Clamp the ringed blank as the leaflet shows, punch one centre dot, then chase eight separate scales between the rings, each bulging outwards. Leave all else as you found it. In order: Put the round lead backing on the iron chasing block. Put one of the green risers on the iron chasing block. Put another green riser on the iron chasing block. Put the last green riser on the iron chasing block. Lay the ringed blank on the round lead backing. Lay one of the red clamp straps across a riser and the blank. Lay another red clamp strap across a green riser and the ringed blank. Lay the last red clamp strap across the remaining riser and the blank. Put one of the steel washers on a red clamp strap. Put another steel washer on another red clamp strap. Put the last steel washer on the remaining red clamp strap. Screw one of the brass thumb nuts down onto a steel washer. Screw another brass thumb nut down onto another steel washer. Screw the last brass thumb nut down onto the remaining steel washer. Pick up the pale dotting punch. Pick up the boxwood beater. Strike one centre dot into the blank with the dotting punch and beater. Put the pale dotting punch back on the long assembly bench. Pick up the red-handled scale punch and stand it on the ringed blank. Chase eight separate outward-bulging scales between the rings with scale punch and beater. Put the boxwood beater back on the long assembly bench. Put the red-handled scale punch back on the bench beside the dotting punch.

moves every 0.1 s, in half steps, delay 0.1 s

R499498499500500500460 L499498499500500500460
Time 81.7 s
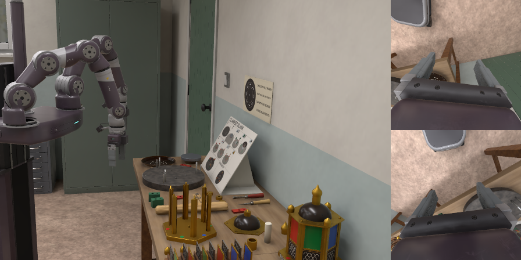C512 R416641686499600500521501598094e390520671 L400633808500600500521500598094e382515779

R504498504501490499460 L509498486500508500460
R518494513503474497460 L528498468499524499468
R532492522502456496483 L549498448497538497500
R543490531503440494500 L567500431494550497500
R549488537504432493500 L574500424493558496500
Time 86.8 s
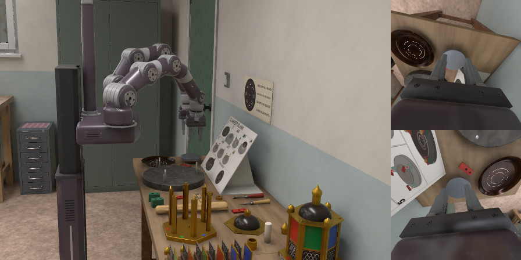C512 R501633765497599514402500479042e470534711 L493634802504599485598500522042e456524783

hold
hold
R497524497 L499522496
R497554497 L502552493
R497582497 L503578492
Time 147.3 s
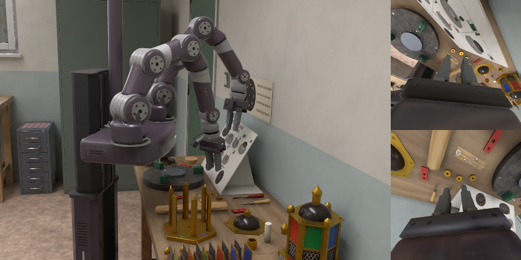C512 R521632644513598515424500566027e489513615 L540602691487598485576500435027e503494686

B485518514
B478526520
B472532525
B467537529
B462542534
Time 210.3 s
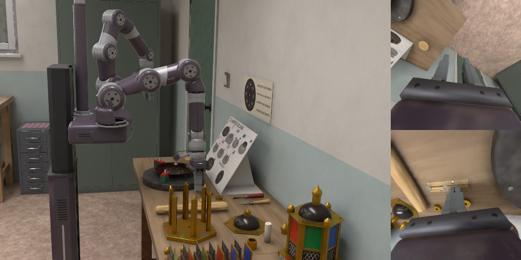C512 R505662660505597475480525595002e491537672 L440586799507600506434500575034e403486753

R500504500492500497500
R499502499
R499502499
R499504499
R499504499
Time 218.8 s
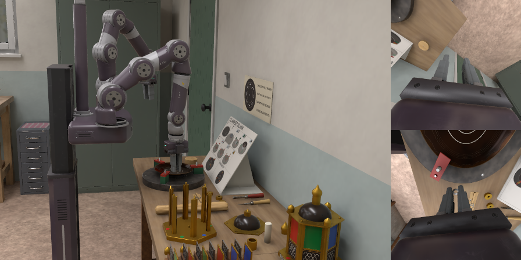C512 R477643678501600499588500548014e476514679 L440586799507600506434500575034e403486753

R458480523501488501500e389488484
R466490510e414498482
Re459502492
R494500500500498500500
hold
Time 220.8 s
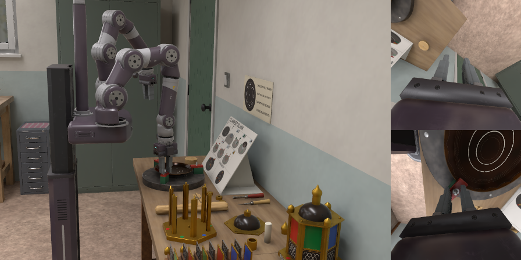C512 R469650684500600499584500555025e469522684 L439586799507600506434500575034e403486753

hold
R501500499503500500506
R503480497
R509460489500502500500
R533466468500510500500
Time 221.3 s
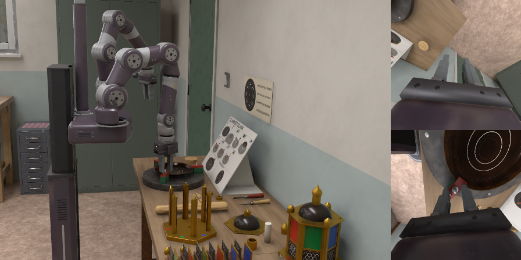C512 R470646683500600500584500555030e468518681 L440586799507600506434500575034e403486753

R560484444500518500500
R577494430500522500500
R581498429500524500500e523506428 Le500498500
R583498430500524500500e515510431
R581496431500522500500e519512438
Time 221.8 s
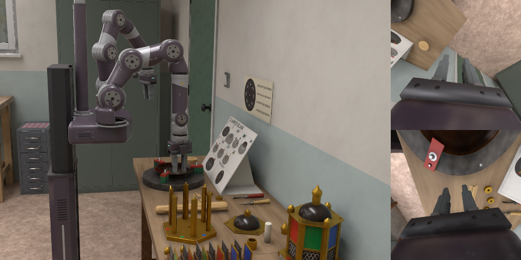C512 R489644667499600501593500537030e475518664 L440586799507600506434500575034e403486752

R575498431499522499500e527514444
R570500437499522499500e524516453
R557500449499516499500e518516464
R539500463499512499500e512512478
R519498482e506506489
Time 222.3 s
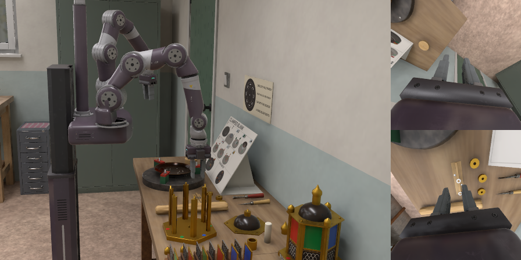C512 R505644652499600501598501522030e480521653 L440586799507600506434500575034e402486752

R506498494e503502497
R499498499e500502500
Re500502500
hold
hold
R499518501
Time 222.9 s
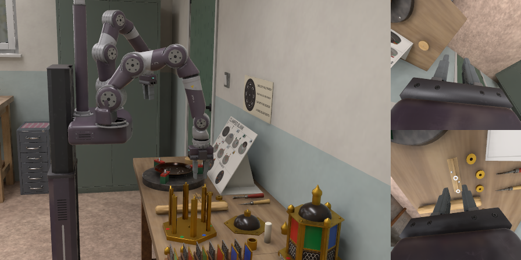C512 R506644652500600500598500521030e480521652 L440586799507600506434500575034e402486752

R499540501
R497558503
R497566503
R496564501
R497554500
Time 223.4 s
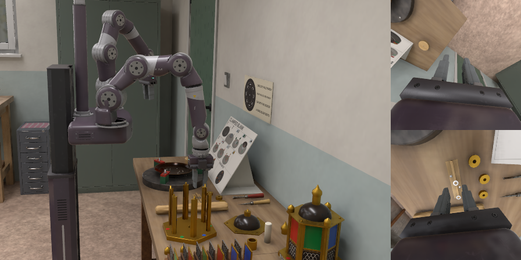C512 R506657652499600500598501521030e486534652 L440586799507600506434500575034e402486752

R499542499
R497530500
R497516500
hold
hold
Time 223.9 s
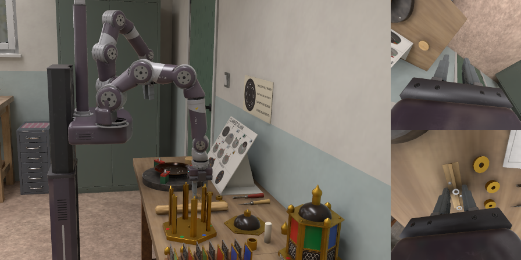C512 R506666652500600500598500521030e489541652 L440586799507600506434500575034e402486752

R499498499500500500470
hold
hold
hold
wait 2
R499476501
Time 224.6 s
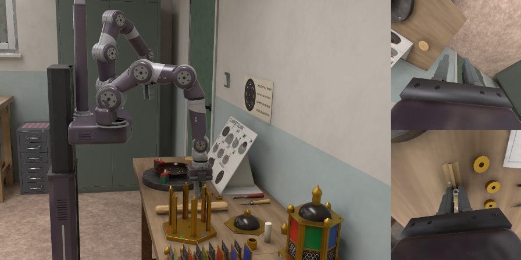C512 R506666652500600500598500521015e489541652 L440586799507600506434500575034e402486752

R497454506
R496446531500494500500
R496450559500490500500
R496458581500486500500
R498466590501484501500
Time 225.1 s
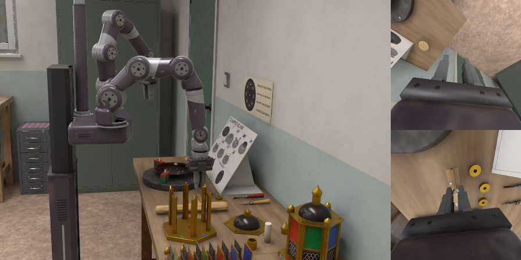C512 R506655661500600500597500526015e484530661 L440586799507600507434500575034e402486752

R497470596501484501500
R496474595501484501500
R495472596503482500500
R496472595503484500500
R497472596500484500500
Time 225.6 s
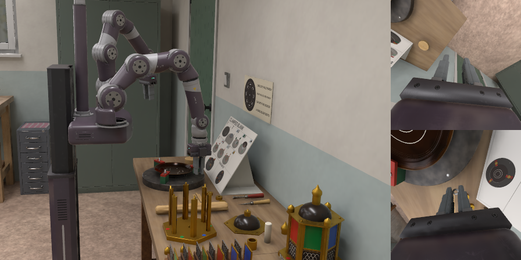C512 R505647686500600500591500540015e478525678 L440586799507600507434500575034e402486752

R496472595500484500500
R496472589503484500500
R496476581503486500500
R498482562501488501500
R497486544501492501500
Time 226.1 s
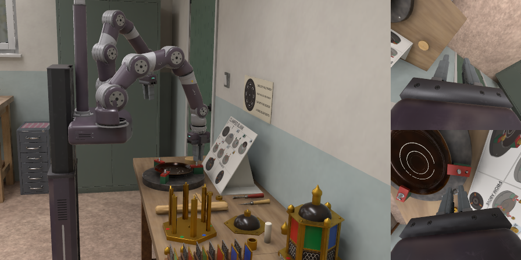C512 R505641708500600499585500552015e473524688 L440586799507600506434500575034e402486752

R498492521
hold
R499498499501500499500
hold
hold
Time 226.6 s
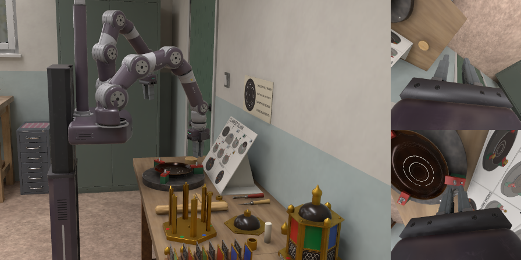C512 R505640714500600500584500555015e472525691 L440586799507600506434500575034e402486752

hold
hold
R499498496
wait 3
R496514504
R493530510
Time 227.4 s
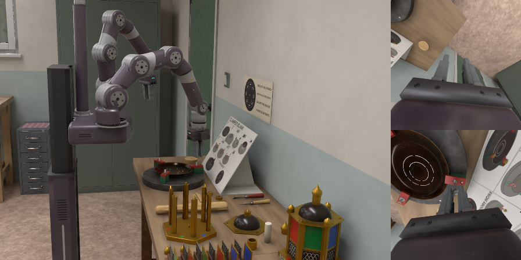C512 R505640714500600500584500555015e472524691 L440586799507600506434500575034e402486752

R493532507
R496526501
R497518497
R497512497
R499506499
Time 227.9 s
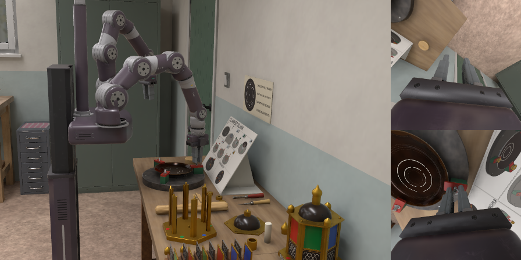C512 R504647715500600500584500555015e474530694 L440586799507600506434500575034e402486752

hold
hold
hold
R499506499
R499514499500500500510
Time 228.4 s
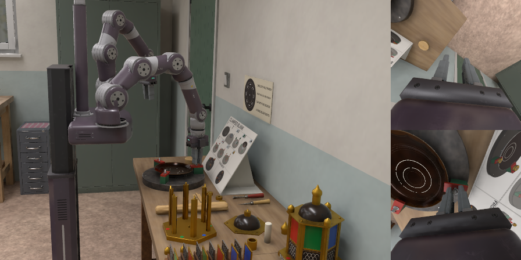C512 R504648715500600500584500555015e474531694 L440586799507600506434500575034e402486752

R500512497500500500509
hold
hold
R497498497
R497478494
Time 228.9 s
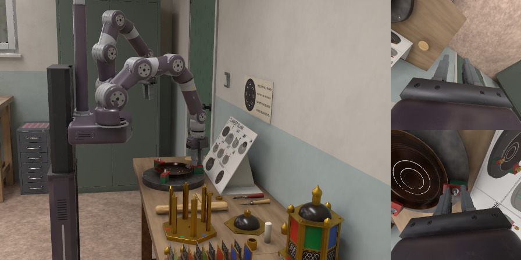C512 R504650715500600500584500555024e475532694 L439586799507600506434500575034e402486752

R499456487500500500506
R501442460500506500500
R502444429500510500500
R504458411500512500500
R505474401499514501500
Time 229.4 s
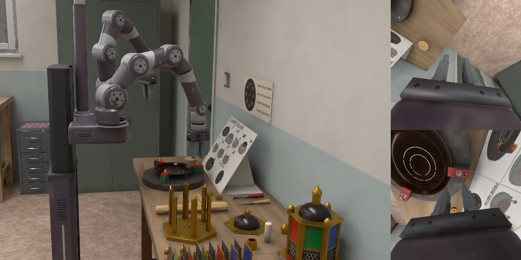C512 R504638703500600501587499550030e473520684 L439586799507600506434500575034e402486752

R506488395499514501500
R506496393499514501500
R506500393499514501500
R504500394499514499500
R506500393499514499500
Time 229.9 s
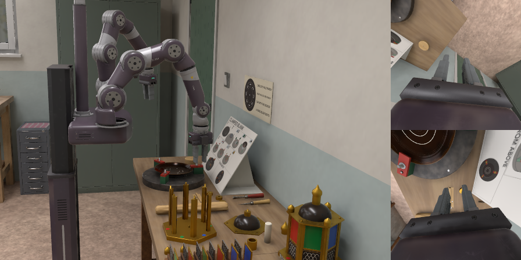C512 R506636675500600501592500538030e475516667 L440586799507600506434500575034e402486752

R506500393497514500500
R504502394497514500500
R504508397497514500500
R504522405499514501500
R504532414499514501500
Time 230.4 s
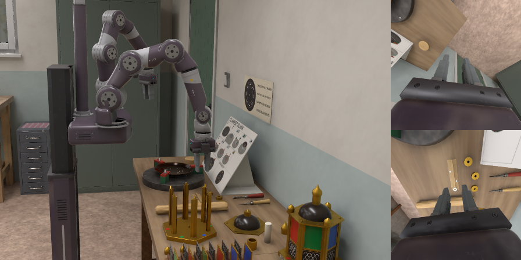C512 R508638651500600501596500527030e477517653 L440586799507600506434500575034e402486752

R502532432497510500500
R501524455499506499500
R501512477
R497504491
hold
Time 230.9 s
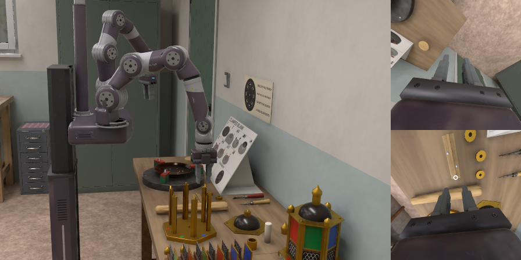C512 R509644638500600501598500521030e480523643 L440586799507600506434500575034e402486752

hold
hold
hold
R499498501
hold
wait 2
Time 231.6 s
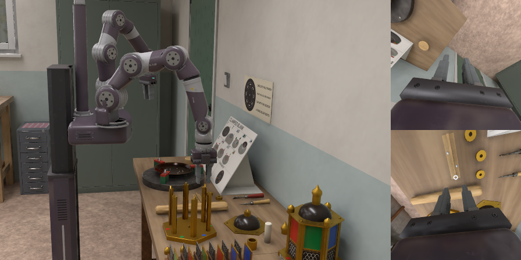C512 R509644638500600501598500521030e480523643 L440586799507600506434500575034e402486752

R497518503
R497538503
R498556504
R498566504
R497564503
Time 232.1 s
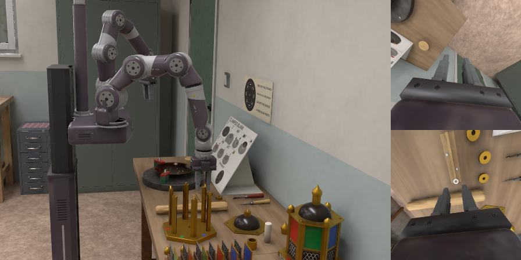C512 R509655639499600501598500521030e485532643 L440586799507600506434500575034e402486752

R497554503
R499542501
R497532500
R497516500
hold
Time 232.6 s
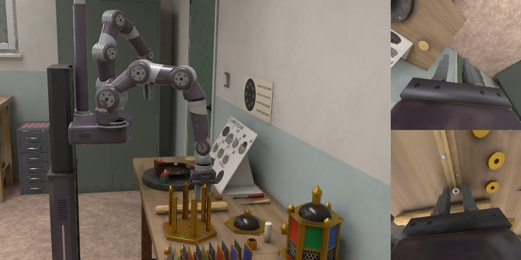C512 R508666639500600501598500521030e488542642 L440586799507600506434500575034e402486752

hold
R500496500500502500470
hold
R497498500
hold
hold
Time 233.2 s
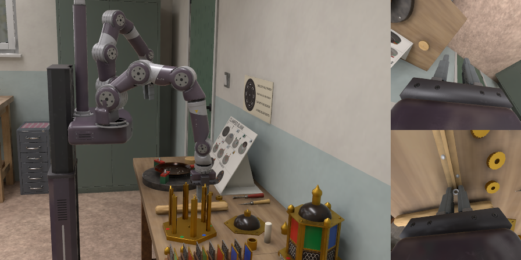C512 R509666640500600500598500520015e488542643 L440586799507600506434500575034e402486752

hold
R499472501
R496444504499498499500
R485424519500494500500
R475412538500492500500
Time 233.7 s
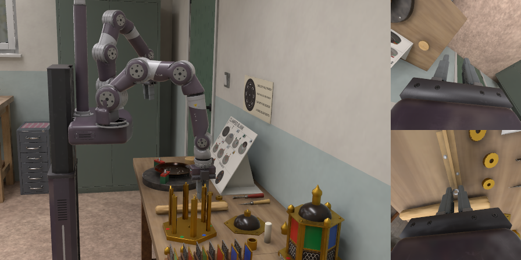C512 R508656641501600500598499522016e485532644 L440586799507600507434500575034e402486752

R467414556500492500500
R461426567501490501500
R455450581500488503500
R450474589501488501500
R445488596501488501500
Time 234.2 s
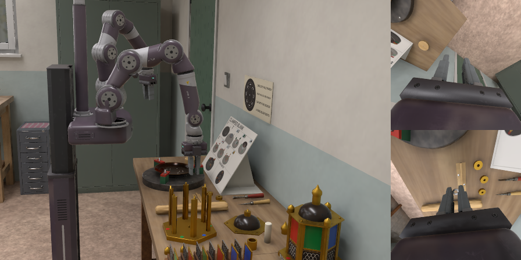C512 R497640660501600499595500531015e474516658 L440586799507600507434500575034e402486752

R444496598501490501500
R445500599501490501500
R445500599504488502500
R442500599504488502500
R442500599503490500500
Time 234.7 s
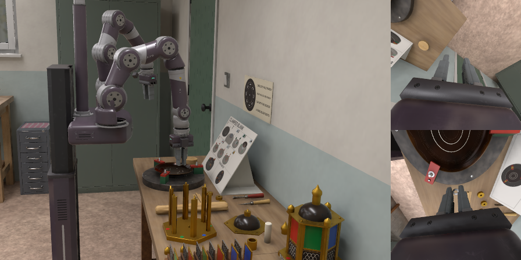C512 R483639686500600500591500541015e467514678 L440586799507600507434500575034e402486752

R444500598501490501500
R444498598501488501500
R442498599501488501500
R444500598501490501500
R444500595503490503500
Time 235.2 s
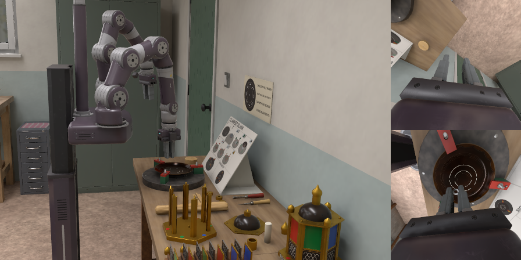C512 R469640712501600499587500550015e454515696 L439586799507600507434500575034e402486752

R448498588504490502500
R460500568503492500500
R473500547501494501500
R484500524
hold
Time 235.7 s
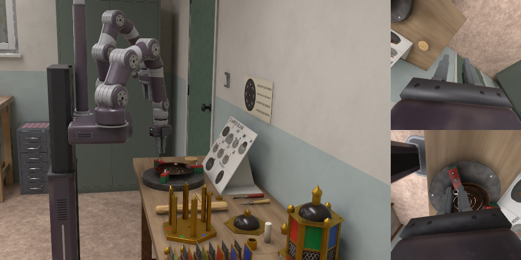C512 R460640728500600499583500555015e447517705 L439586799507600506434500575034e402486752

hold
hold
hold
hold
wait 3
R498514504
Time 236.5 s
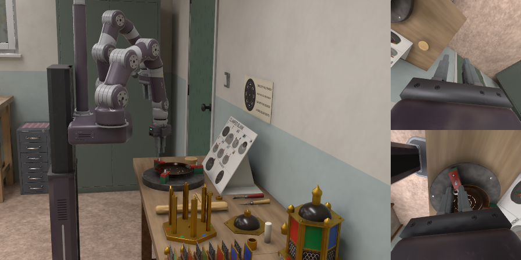C512 R460640728500600500583500555015e447517705 L439586799507600506434500575034e402486752

R497528508
R497530506
R499524501
R499518499
R499514496
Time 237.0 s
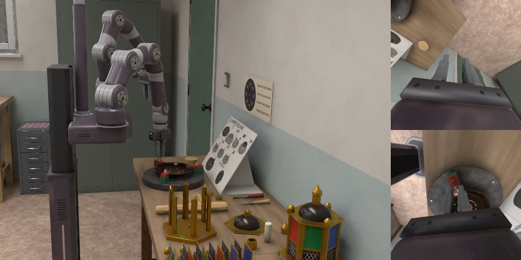C512 R459646729500600500583501555015e448523708 L439586799507600506434500575034e402486752

R499506499
hold
hold
hold
R500508497
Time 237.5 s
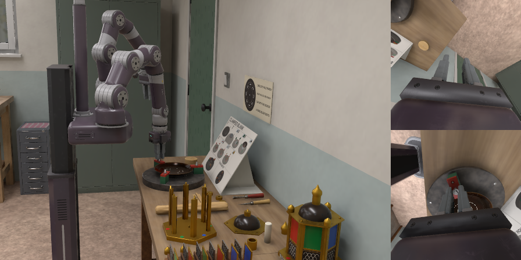C512 R459648729500600500583500555015e448524709 L439586799507600506434500575034e402486752

R500518497501500499510
R500514497501500499509
hold
hold
R497494497500500500515
R500474494500496500500
